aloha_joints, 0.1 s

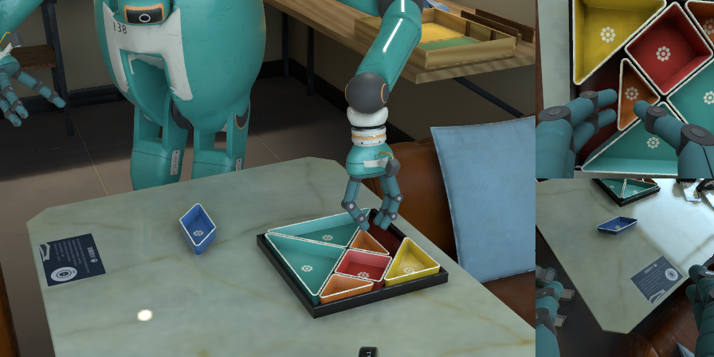R joints 42 37 -23 103 85 -81 35, 438 -52 939, 0 74 -68, 97 16 17, 126, tips 0 -75 146, 12 74 147, -12 74 147. L joints 5 75 -13 87 -112 67 -39, 352 599 772, 13 12 -98, 72 -69 1, 17, tips 0 18 145, 12 -16 147, -12 -16 147. Torso joints 487. Base. Camera 1499 909 1441, -82 -37 -44, -40 92 -3
[0.080, 1.316, -0.231, 1.523, -1.961, 1.165, -0.683, 0.13, 0.000, 0.018, 0.145, 0.012, -0.016, 0.147, -0.012, -0.016, 0.147, 0.736, 0.641, -0.409, 1.803, 1.483, -1.407, 0.603, 1.00, 0.000, -0.075, 0.146, 0.012, 0.074, 0.147, -0.012, 0.074, 0.147, 0.487, 0.000, 0.000, 0.000]

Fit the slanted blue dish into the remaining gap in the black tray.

[0.088, 1.337, -0.198, 1.625, -1.954, 1.247, -0.604, 0.13, 0.000, 0.018, 0.145, 0.012, -0.016, 0.147, -0.012, -0.017, 0.147, 0.740, 0.644, -0.406, 1.809, 1.483, -1.409, 0.608, 1.00, 0.000, -0.075, 0.146, 0.012, 0.074, 0.147, -0.012, 0.074, 0.147, 0.485, 0.000, 0.000, 0.000]
